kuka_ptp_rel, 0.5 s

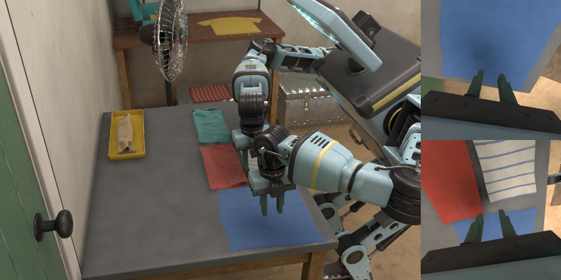R joints 141 -3 -101 74 -68 84 -15, 503 83 831, -7 -1 -100, -100 0 7, 32. L joints 137 56 -95 106 99 -94 -39, 507 295 832, -5 1 -100, -100 -1 5, 30. Torso joints 252. Base. Camera 789 1066 1554, -13 -84 -53, -99 17 -2

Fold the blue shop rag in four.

R: PTP_REL {A1 -2.12, A2 -6.48, A3 2.74, A4 -4.71, A5 -5.42, A6 0.91, A7 3.24}
R: GRIP(33.2)
L: PTP_REL {A1 0.11, A2 7.15, A3 -0.22, A4 2.70, A5 -3.37, A6 1.59, A7 -4.61}
L: GRIP(33.4)
SET_base({forward -0.1, left 0.3, turn_left 0.04})
